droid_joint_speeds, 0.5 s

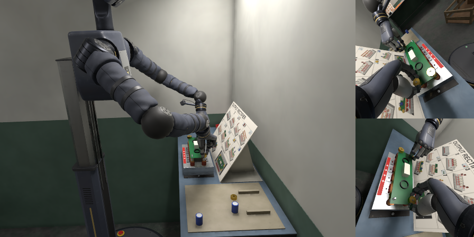R joints 51 35 -87 96 58 -37 -4, 454 -34 955, 0 0 -100, 38 93 0, 17, tips 16 32 125, 24 64 126, 6 62 125, -10 40 63, -21 39 57. L joints 39 49 -67 90 94 -53 -67, 446 184 956, 0 0 -100, -1 100 0, 17, tips 15 -30 124, 24 -62 125, 6 -63 126, -10 -40 64, -21 -39 58. Torso joints 924. Base. Camera 369 -1039 1475, -3 95 -32, 100 2 -4

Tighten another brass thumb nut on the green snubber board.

[-0.54, -0.12, 0.48, 0.28, -1.34, -0.66, 1.57, 1.00, 0.004, 0.008, -0.005, -0.001, -0.004, -0.002, -0.001, -0.007, -0.004, 0.000, 0.000, -0.008, 0.000, 0.001, -0.006, 0.25, -0.27, -0.13, -0.39, 0.20, -0.70, -0.98, 1.00, -0.002, -0.015, -0.008, -0.001, 0.007, -0.003, -0.001, 0.007, -0.004, 0.000, 0.000, -0.009, -0.001, -0.003, -0.007, -0.001, 0.000, 0.000, 0.000]
